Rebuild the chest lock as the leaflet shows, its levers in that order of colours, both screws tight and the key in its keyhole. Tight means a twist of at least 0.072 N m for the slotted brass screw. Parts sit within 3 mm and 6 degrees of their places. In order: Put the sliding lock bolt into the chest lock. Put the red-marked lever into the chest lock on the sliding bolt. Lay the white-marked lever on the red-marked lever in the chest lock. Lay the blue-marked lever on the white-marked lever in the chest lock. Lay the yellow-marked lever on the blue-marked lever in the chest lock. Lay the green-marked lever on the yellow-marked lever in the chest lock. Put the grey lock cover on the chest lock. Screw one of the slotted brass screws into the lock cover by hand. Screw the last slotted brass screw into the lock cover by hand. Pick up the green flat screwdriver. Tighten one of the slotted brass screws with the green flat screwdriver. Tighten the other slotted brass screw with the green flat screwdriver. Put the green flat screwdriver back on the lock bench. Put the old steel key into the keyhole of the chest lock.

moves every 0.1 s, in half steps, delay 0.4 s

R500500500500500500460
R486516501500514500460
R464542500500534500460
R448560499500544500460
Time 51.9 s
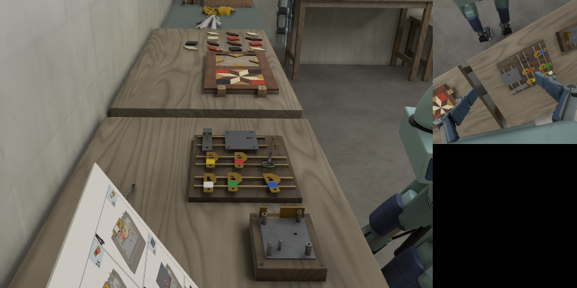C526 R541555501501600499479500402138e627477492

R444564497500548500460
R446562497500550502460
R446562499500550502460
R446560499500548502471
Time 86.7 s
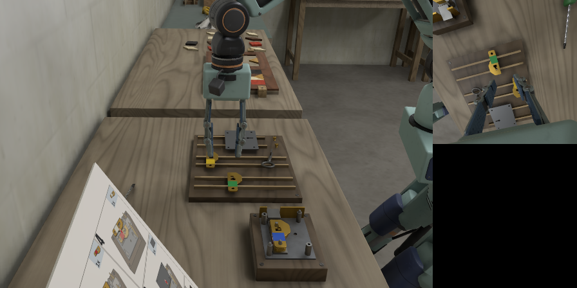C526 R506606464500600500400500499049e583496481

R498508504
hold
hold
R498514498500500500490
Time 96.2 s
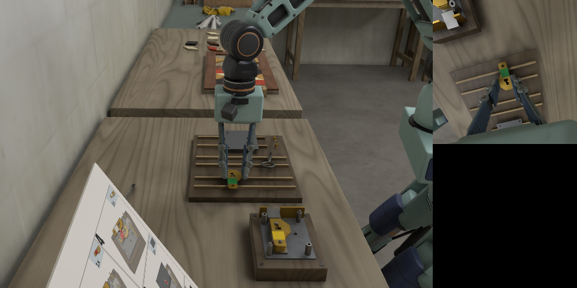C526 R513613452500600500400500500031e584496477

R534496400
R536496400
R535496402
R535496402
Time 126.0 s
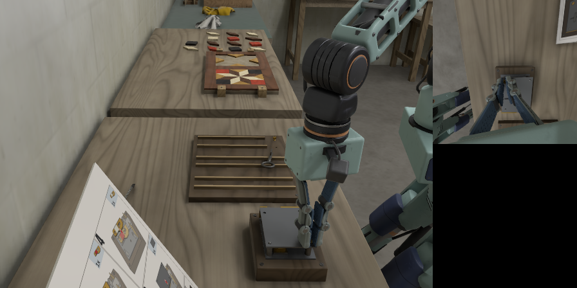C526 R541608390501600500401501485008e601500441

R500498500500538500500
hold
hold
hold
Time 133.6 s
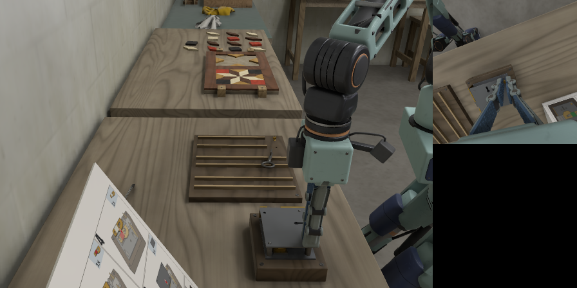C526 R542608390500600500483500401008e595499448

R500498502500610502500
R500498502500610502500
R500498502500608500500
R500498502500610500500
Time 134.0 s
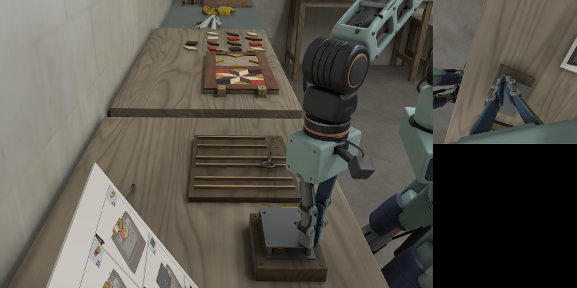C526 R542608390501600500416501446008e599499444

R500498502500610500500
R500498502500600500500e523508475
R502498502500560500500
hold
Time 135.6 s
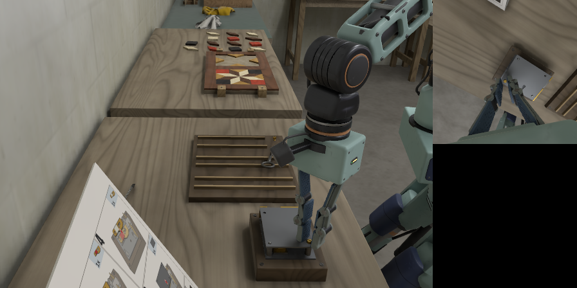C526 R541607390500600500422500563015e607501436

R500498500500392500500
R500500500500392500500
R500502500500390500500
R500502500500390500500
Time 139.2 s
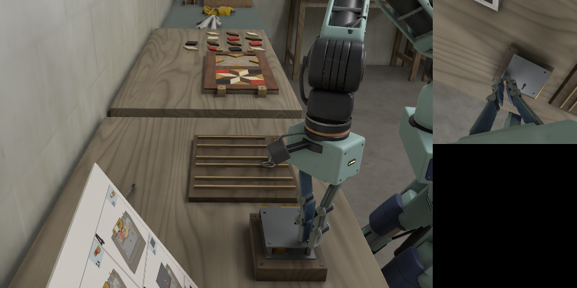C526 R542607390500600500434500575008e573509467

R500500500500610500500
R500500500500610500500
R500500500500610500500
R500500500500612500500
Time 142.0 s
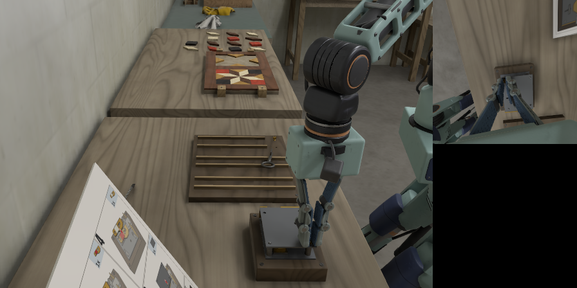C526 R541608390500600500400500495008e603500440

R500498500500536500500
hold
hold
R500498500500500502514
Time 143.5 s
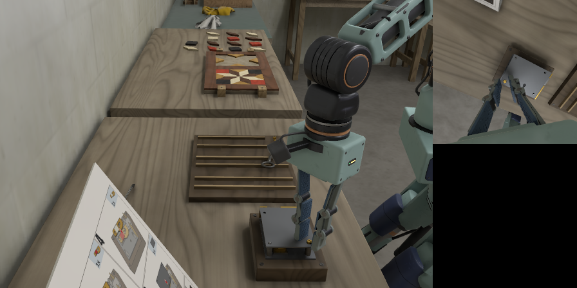C526 R541607390500600500434500575022e609502434

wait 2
R500492500
R500480502
R500478528500484500500
R500490568502458500500
R499500596502442498500
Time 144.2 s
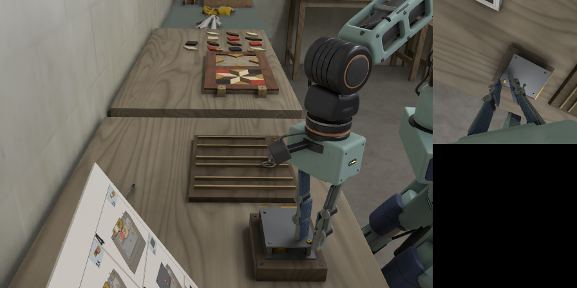C526 R542607390500600500434500575022e609502434

R502504602500438498500
R502504604500438500500
R500502604502438500500
R500502602502438500500
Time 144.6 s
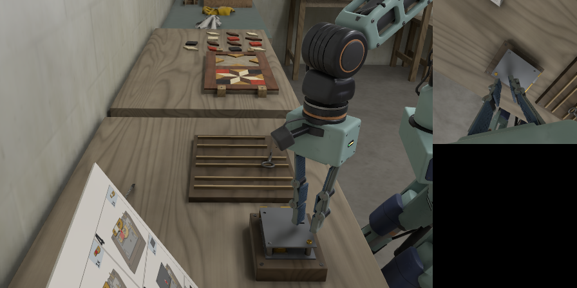C526 R542604399500600500420500560022e610497439

R500504600502438500500
R502502600502438500500
R500502602502438500500
R500502604502438498500
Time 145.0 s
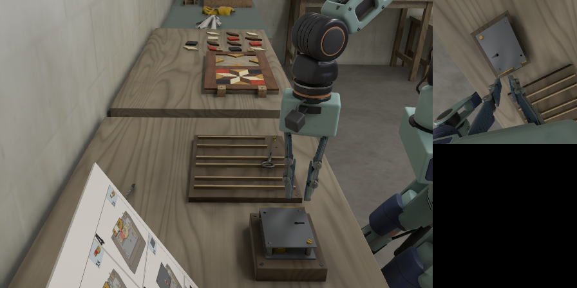C526 R542605420500600500403500523022e609489453

R502504602502438498500
R502504600502438500500
R500502602502438500500
R500502604502438500500
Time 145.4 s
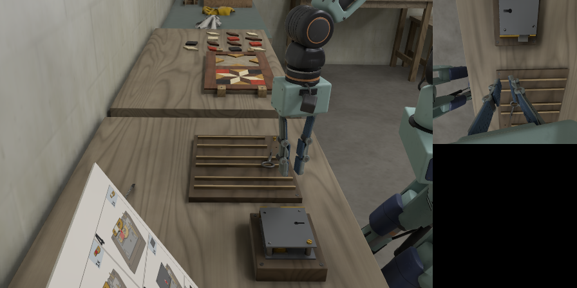C526 R542606445500600500405500470022e610484465

R500502602502438500500
R502504600502438500500
R500504602502438500500
R500504602502438500500
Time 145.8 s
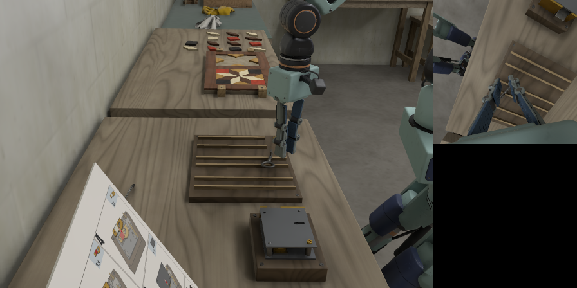C526 R542606467500600500429500430022e610482475

R502504598502438498500
R503514580502448498500
R501528552502468500500
R499526524502486500500
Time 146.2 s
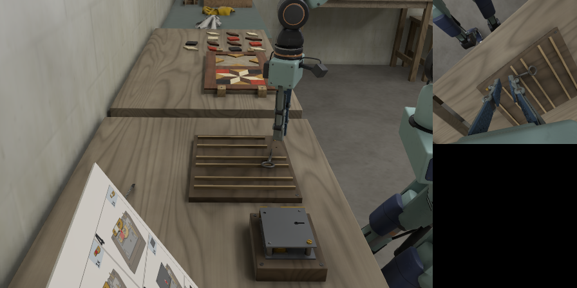C526 R542607490500600499468499405022e610481483

R498512508
hold
hold
hold
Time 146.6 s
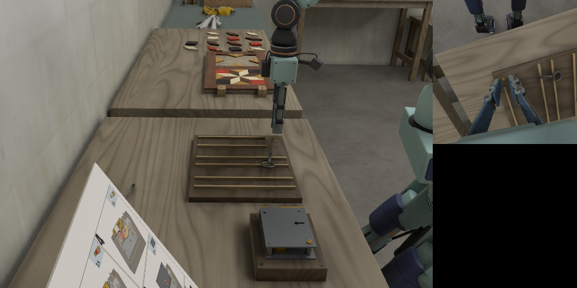C526 R542611505500600499499499400022e607482489

R500502500
R500516500
R498528500
R498526500
R500518500
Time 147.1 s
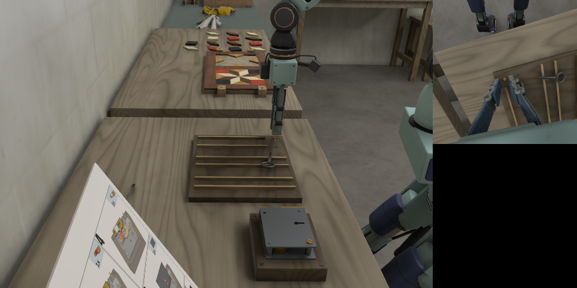C526 R542612505500600500500500400022e605483489

R500508500
hold
R500500500
hold
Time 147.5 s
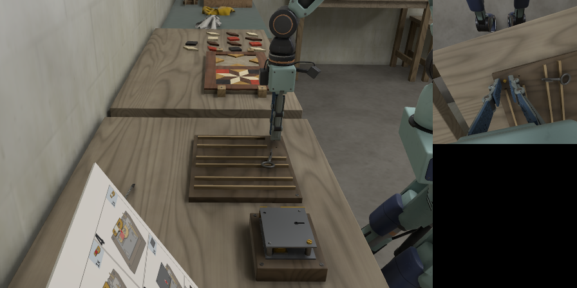C526 R542616505501600500500500400022e602484489

R500500500500500502485
hold
hold
hold
R500500500500500500497
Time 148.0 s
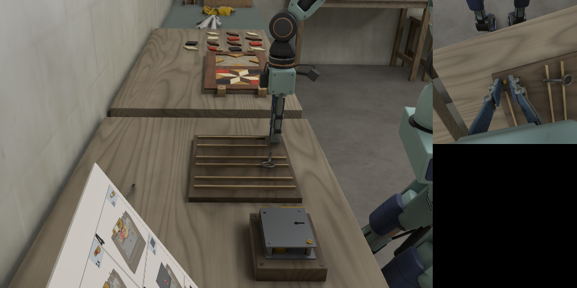C526 R542617505500600500500500400022e601485489

hold
R500500500500500500497
R498500500500500500497
hold
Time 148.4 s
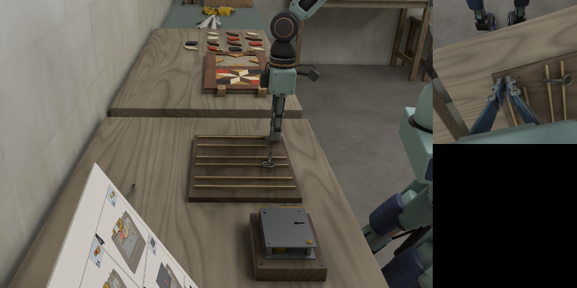C526 R542617505500600500500500400008e602484489

R500500500
hold
R500498500
R500486500
R500470500
R500442496
R497424486500492500500
R496440460500458498500
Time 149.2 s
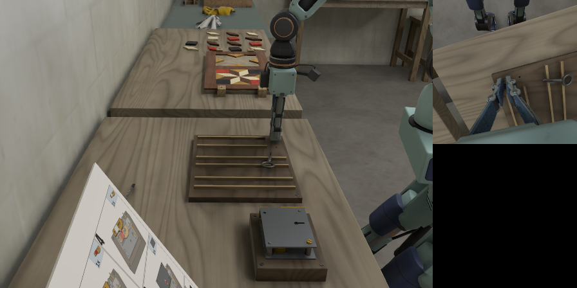C526 R542617505500600500500500400008e602484489

R490470436502422498500
R485490419502404498500
R485496413500400500500
R485500411500400500500
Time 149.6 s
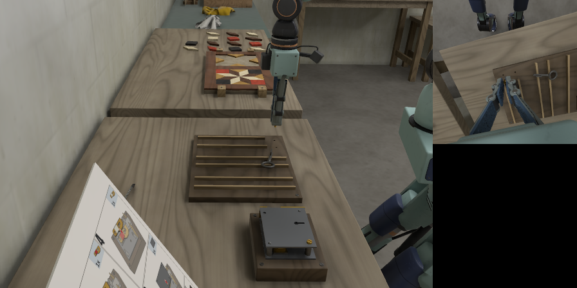C526 R542604503499600500506500400008e610481489

R487502411500400500500
R487500409500400498500e483506479
R485498411500400500500
R485500411500400500500
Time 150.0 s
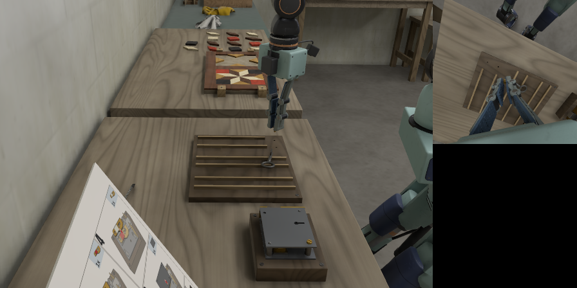C526 R539601485500600500570501429008e611481487

R487500413500400500500
R487500413500400500500
R485500409498398500500
R485500413498400500500
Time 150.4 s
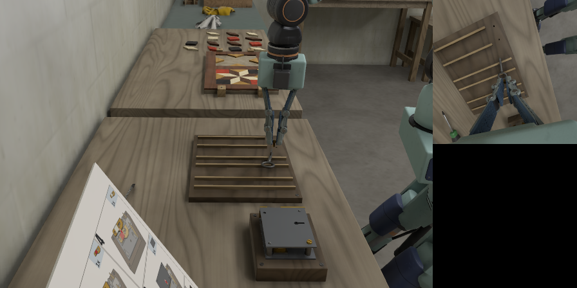C526 R536601465500600501600500498008e607482483

R485500413500400500500
R487498411500400500500
R485500409500400500500
R485500411500400500500
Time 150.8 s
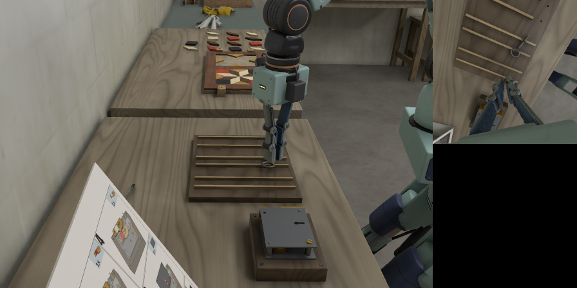C526 R533601446500600500573500568008e601485480

R487502413500402500500
R488508427498416500500e464532474
R491516444498436500500
R494514470498464502500
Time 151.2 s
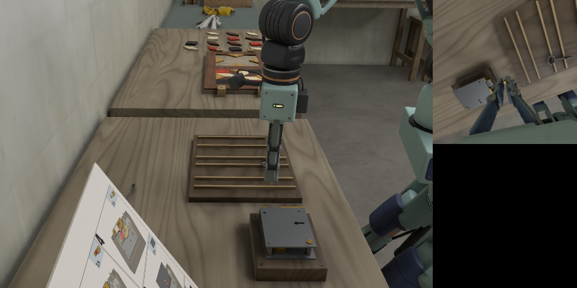C526 R529601426500600501506499600008e592491476

R497504490
hold
hold
R496504496
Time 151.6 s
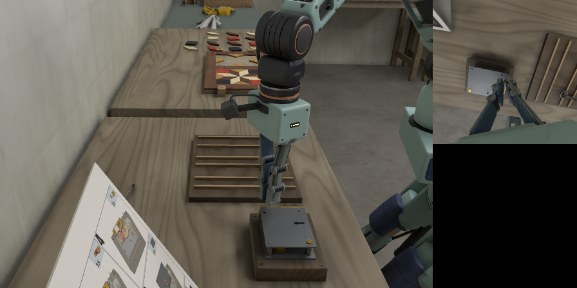C526 R527603412500600501451500587008e583498470

R490508493
R490510493
R494508496
R498510498
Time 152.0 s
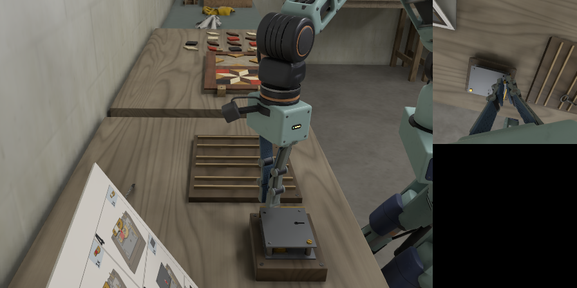C526 R527603411500600500449500586008e583499470

R500514500
hold
hold
hold
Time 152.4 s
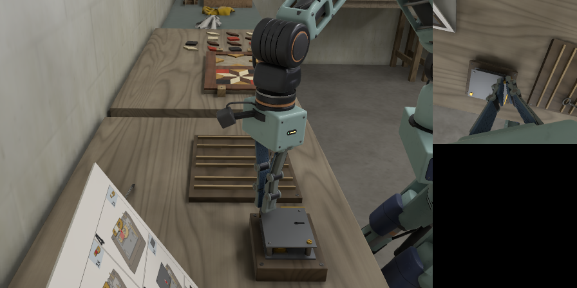C526 R525605410500600500450500586008e581501469

R500500500
hold
R500502500
R500506500
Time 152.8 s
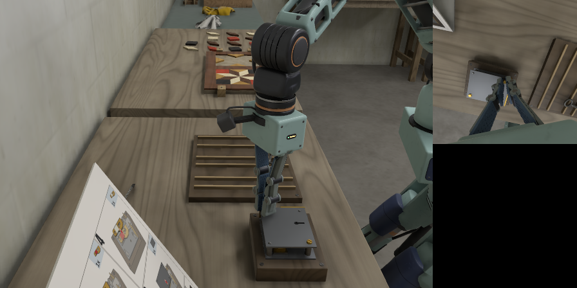C526 R525607410500600500450500586008e581501469

R500508500500524498500
R500506500500570498500
R500506500500600500500
R500506500500610500500
R500506500500610500500
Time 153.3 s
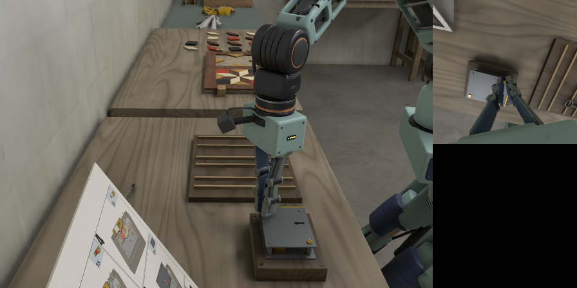C526 R525607410500600500452500588008e581501469

R500506500500610500500
R500506500500612500500
R500506500500612500500
R500506500498612500500e518498471
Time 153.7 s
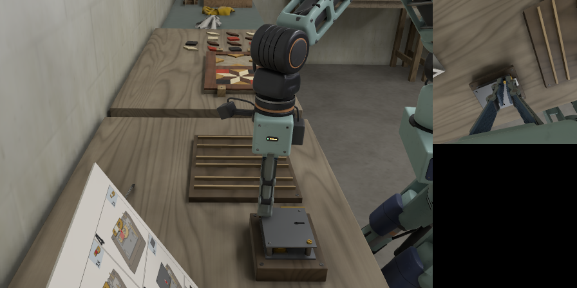C526 R525608410500600500522500597008e583500465

R500506500498612500500
R500506500500612500500
R500504500500614498500
R500504500500612498500
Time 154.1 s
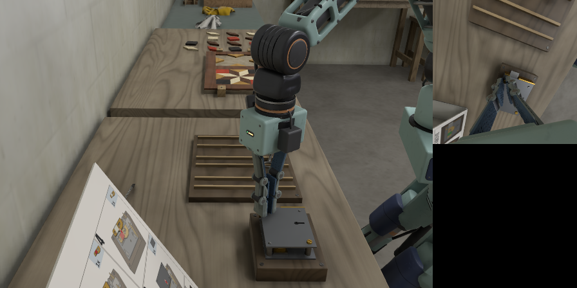C526 R525608410500600500587500549008e587499460

R500504500500610500500
R500504500500612500500
R500504500500612500500
R500504500500612500500e520504469
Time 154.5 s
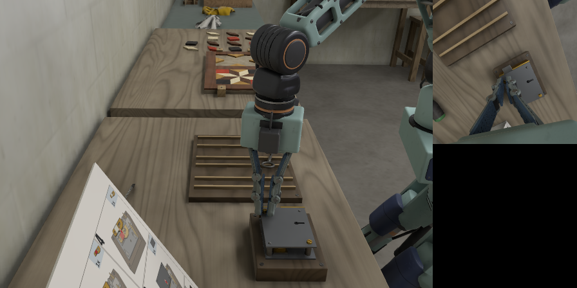C526 R525608410500600500595500467008e590499455

R500504500500612500500
R500504500500612500500
R500504500500612500500
R502504500500610500500
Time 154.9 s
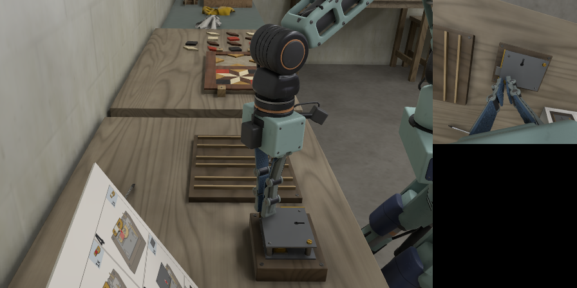C526 R525608410500600500539500408008e593499450

R502504500500612500500
R502504500500612500500
R502504500500610500500
R502504500500612500500e520514467
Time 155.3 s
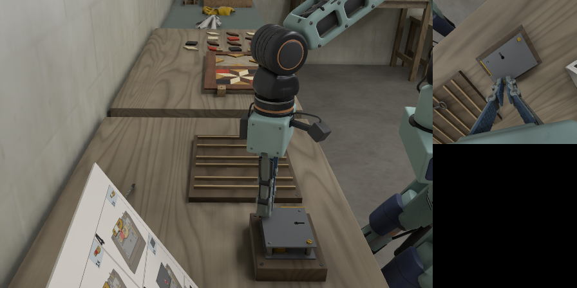C526 R525608410500600500458500409008e597501444

R502504500500612500500
R502504500500610500500
R502504500500612500500
R502504500500612500500
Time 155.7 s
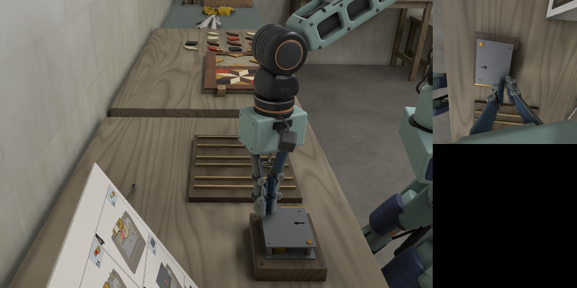C526 R525608410500600500404500471008e600502439

R502504500500612500500
R502504500500586500500
R502504500500542500500
hold
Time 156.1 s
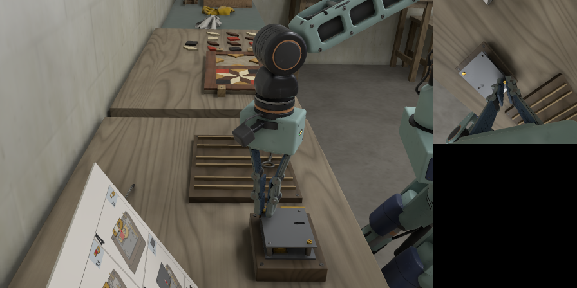C526 R525608410500600500414500551008e604505433

hold
R502504500502500498507
hold
R502502500500500500500
